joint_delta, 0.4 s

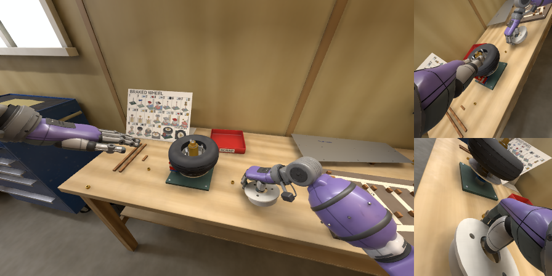R joints 51 42 -27 106 61 -66 -16, 510 -169 846, 5 5 -100, 68 73 7, 2, tips 16 39 121, 24 58 123, 7 54 122, -10 43 56. L joints 21 103 14 123 113 -54 -12, 418 268 1070, 0 0 -100, -71 71 0, 29, tips 55 -104 74, 27 -143 97, 5 -154 102, -18 -145 98. Torso joints 421. Base. Head 0 34. Camera 179 0 1320, 83 0 -57, 0 -100 0

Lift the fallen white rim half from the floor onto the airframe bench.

R496497497493495507495498t502511496i499493498m499494498r500500500 L500500500500500500500501t499500500i500500500m500500500r500500500 B500500500
